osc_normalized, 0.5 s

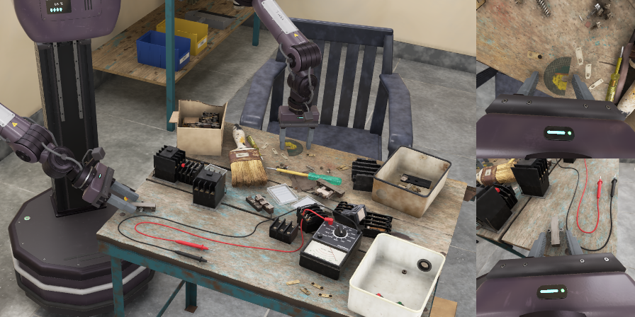R 563 40 21, 32 77 -55, 92 -39 0, 40. L 434 567 12, 1 0 -100, -29 -96 0, 68. Camera 1922 -282 1086, -76 34 -55, 38 92 5

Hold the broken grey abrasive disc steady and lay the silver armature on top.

[0.004, 0.003, -0.010, 0.000, 0.000, 0.000, 0.27, 0.000, -0.001, -0.014, 0.000, 0.000, 0.000, -0.24]
